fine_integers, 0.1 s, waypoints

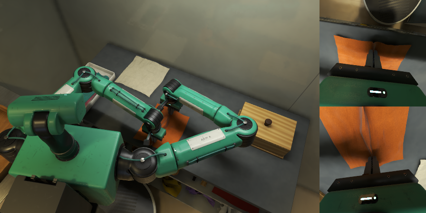R 476 -306 40, 0 0 -100, 36 93 0, 2. L 311 -243 18, -1 0 -100, 36 93 -1, 2. Base. Camera -203 -361 1132, 54 9 -84, 16 -99 -1
47574,-30575,3966,5702,30884,63,201,31080,-24345,1806,-5728,-30783,102,200,0,0,0

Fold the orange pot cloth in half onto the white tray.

47532,-30531,5973,5747,30872,49,257,31058,-24341,4289,-5789,-30775,88,218,1,1,-1
